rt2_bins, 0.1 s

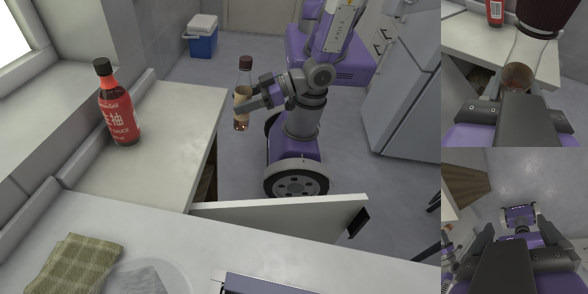R 429 11 1063, 0 0 -100, 0 -100 0, 94. L 323 482 851, 90 12 -42, 14 -99 0, 51. Camera 296 1066 1266, 9 -70 -71, -99 -13 0

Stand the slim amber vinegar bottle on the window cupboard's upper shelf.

0 128 128 121 128 128 128 0 128 128 122 128 128 128 132
